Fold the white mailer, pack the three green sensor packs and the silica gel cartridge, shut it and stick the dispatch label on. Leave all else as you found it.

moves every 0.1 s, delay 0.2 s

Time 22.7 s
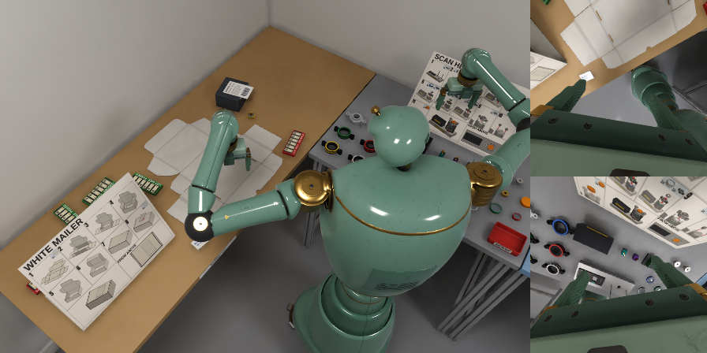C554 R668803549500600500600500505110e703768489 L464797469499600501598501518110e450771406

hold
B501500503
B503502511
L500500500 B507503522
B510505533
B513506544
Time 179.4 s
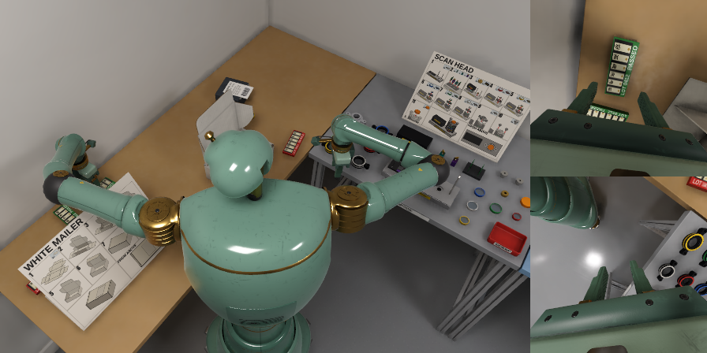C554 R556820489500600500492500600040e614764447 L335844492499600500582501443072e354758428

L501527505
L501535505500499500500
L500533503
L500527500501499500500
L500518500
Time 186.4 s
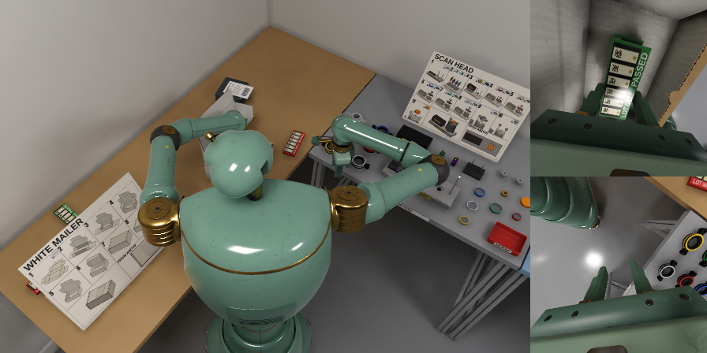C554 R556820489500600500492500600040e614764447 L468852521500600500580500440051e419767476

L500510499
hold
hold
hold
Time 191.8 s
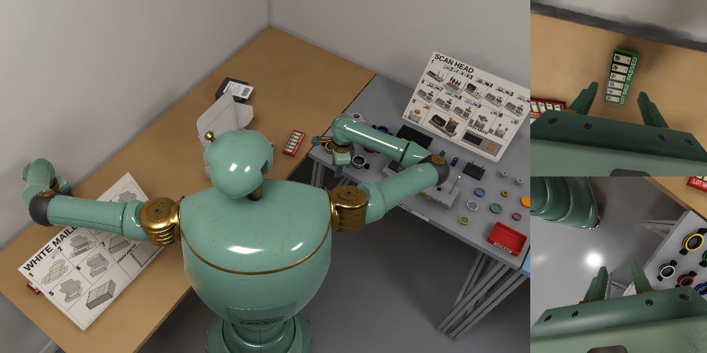C554 R556820489500600500492500600040e614764447 L316846468499600500565500576071e349759411

hold
L500499501
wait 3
L500512500
L500524501
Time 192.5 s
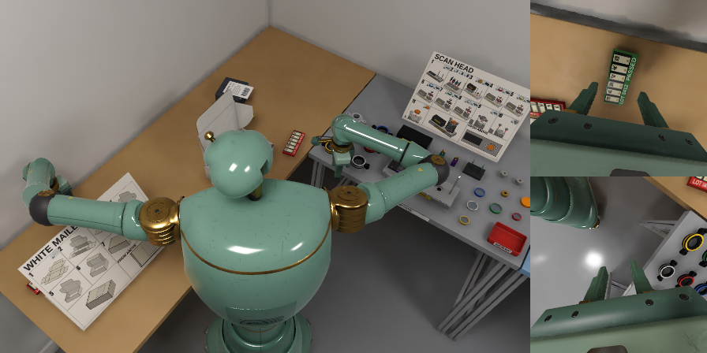C554 R556820489500600500492500600040e614764447 L316846469499600500565500576071e349759412

L500530501
L500528501
L500523500
L500515499
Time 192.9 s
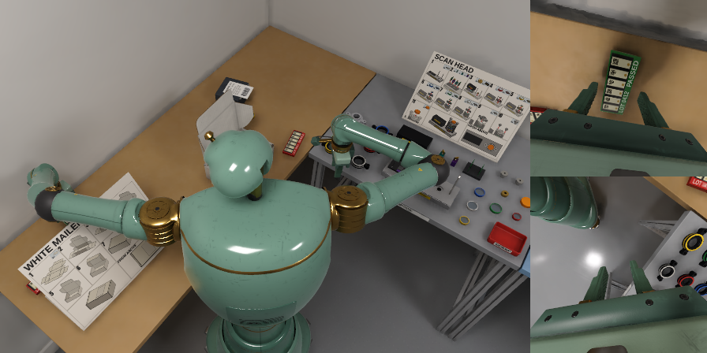C554 R556820489500600500492500600040e614764447 L316858469500600500565500576071e351763418

L500507499
hold
L500500500
L500500500500500500473
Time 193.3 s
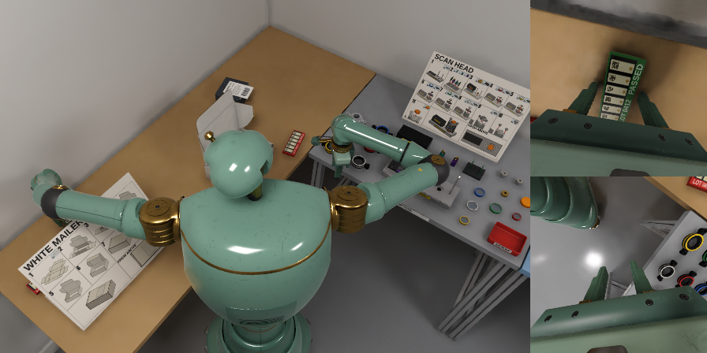C554 R556820489500600500492500600040e614764447 L316862469500600500565500576071e352765420

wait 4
L500499500500500500490
hold
hold
L503481502500501500500
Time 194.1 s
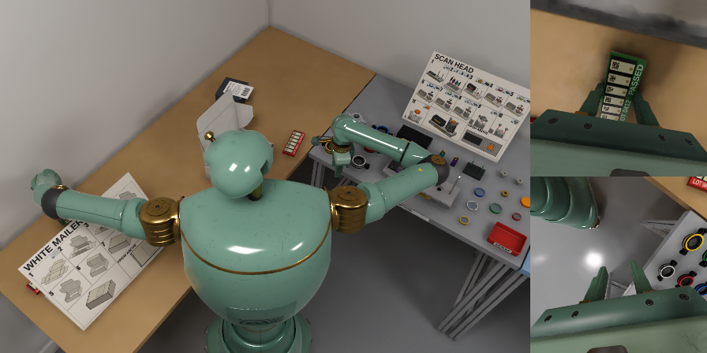C554 R556820489500600500492500600040e614764447 L316862469500600500565500576051e352765421

L507464506500504500500
L518462516500510500500
L530470527500516500500
L536477534499519500500
L537479535500519500500
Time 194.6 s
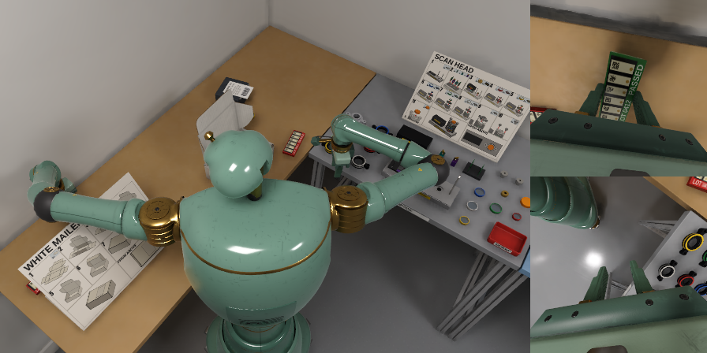C554 R556820489500600500492500600040e614764447 L321850473499600500572500569051e350759416

L537481534500519500500
L537480534500520499500
L537481533500520499500
L537481534500519500500
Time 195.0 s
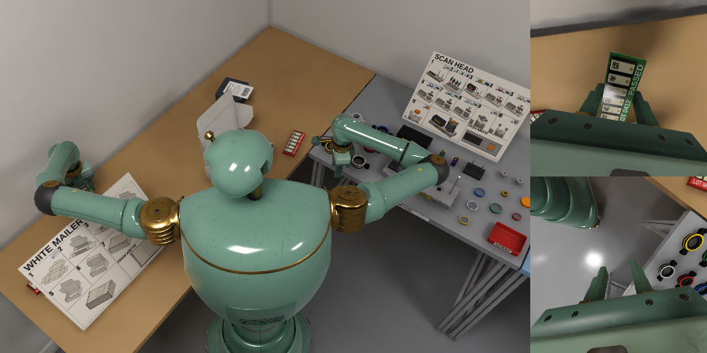C554 R556820489500600500492500600040e614764447 L336841488499600500589501546051e351757422

L537481533500519500500
L537481532500520500500
L538482527500520500500
L541483521500519500500e510490520
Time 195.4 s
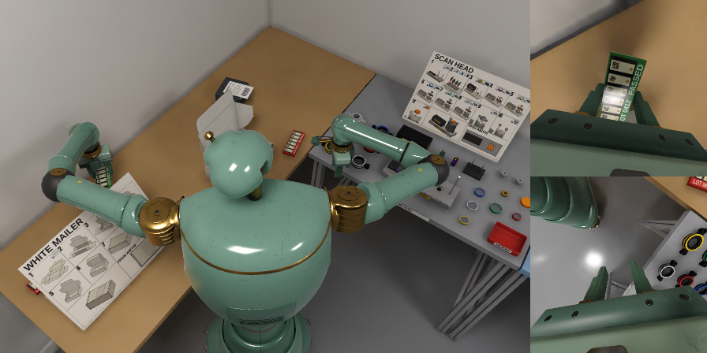C554 R556820489500600500492500600040e614764447 L352833501499600500598501520051e355755432

L543485512500519500500
L546486504500519499500
L549488495500520499500
L551489488500519499500
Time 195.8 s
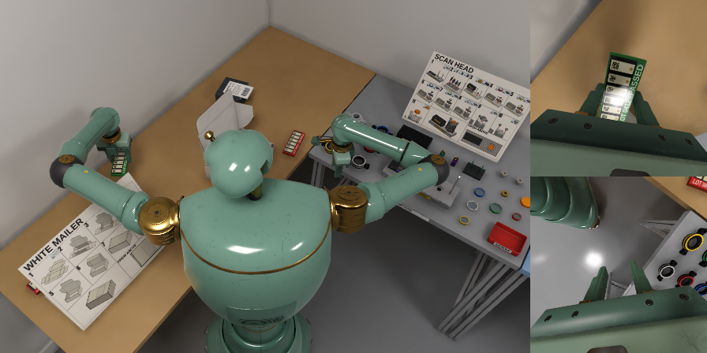C554 R556820489500600500492500600040e614764447 L369827508498600501600502491051e358751438

L553490482500519500500
L554490480500519500500
L554491479499518499500
L554494477499516499500e507492511
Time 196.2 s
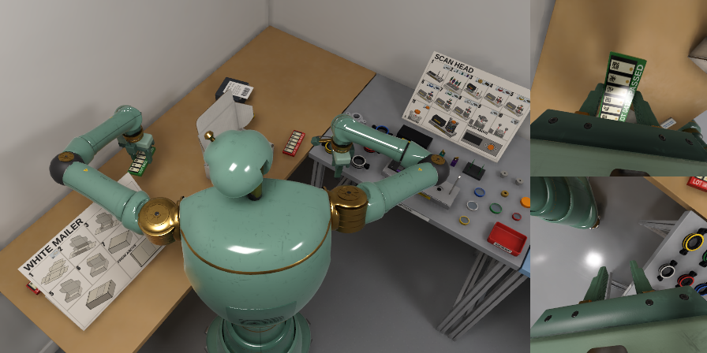C554 R556820489500600500492500600040e614764447 L391822502498600502593502464051e359749438

L553497475499512499500
L552500473499508499500
L551502471499505499500
L551505469500503499500
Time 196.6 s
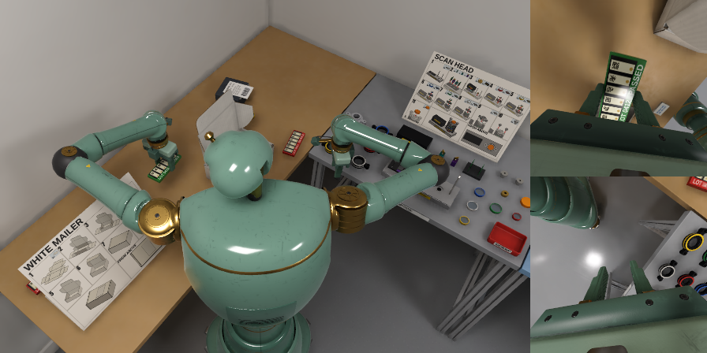C554 R556820489500600500492500600040e614765447 L412820492499600501584502445051e362746443

L550506470500502499500
L551507471
L552508478499501499500
L553510488
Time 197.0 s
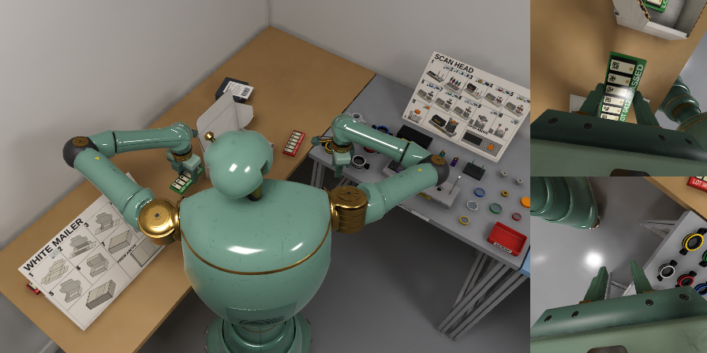C554 R556820489500600500492500600040e614765447 L433822479499600502581501441051e370745453

L549512509500501499500
L542513530
L535513543500500499500
L529513549
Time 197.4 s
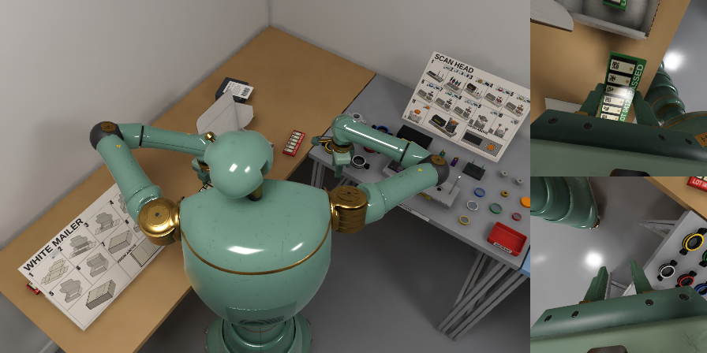C554 R556820489500600500492500600040e614765447 L453827477499600501580501440051e388747467

L522512552
L517512555
L512512558
L508511558
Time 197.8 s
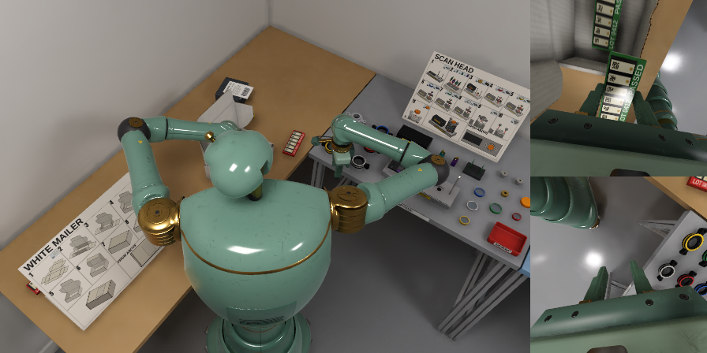C554 R556820489501600500492500600040e614765447 L465833497500600500580500440051e402754474

L505509552
L504508543
L501505526
L499502511
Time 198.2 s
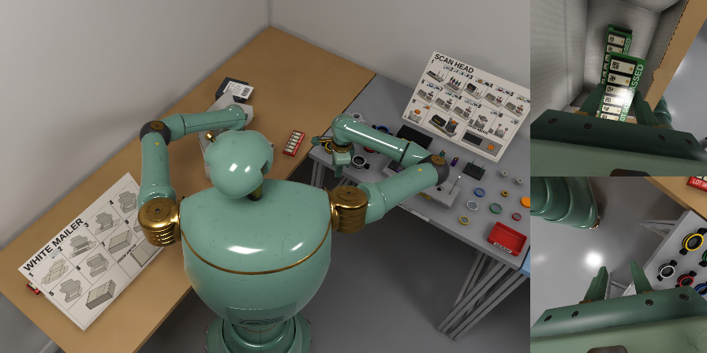C554 R556820489501600500492500600040e614765447 L470837519500600500580500440051e416762476

hold
L499500500
L500500500500500501500
hold
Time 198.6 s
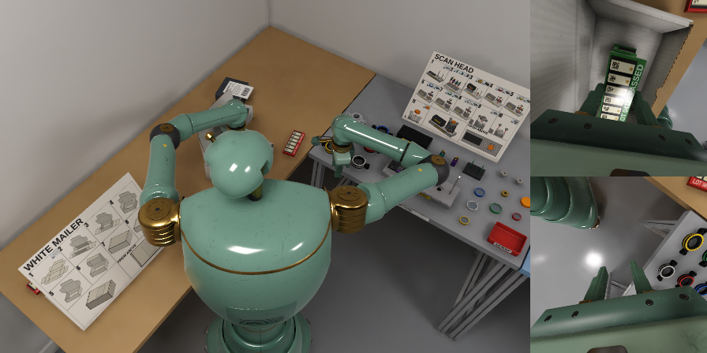C554 R556820489500600500492500600040e614765447 L470838524500600501580501440051e417763476

hold
L499499499
hold
L500506500
